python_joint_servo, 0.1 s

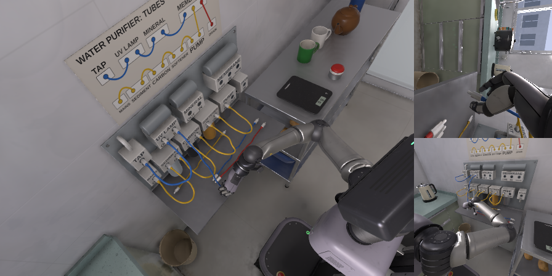R joints 68 39 110 113 86 46 120, 462 86 879, 53 33 -78, -42 90 10, 16, tips 13 19 104, 12 59 106, 6 37 63, -8 34 55. Torso joints 670. Base. Camera 211 270 1786, 43 -31 -85, -75 -65 -15
arm.servo_j([1.185, 0.684, 1.919, 1.968, 1.506, 0.810, 2.093])
arm.gripper.move(0.016)
arm.move_thumb(0.013, 0.019, 0.104)
arm.move_index(0.012, 0.059, 0.106)
arm.move_middle(0.006, 0.037, 0.063)
arm.move_ring(-0.008, 0.034, 0.055)
torso.move(0.670)
base.move(0.000, 0.000, 0.000)

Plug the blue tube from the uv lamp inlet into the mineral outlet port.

arm.servo_j([1.182, 0.669, 1.935, 1.957, 1.501, 0.825, 2.094])
arm.move_thumb(0.013, 0.020, 0.104)
torso.move(0.667)
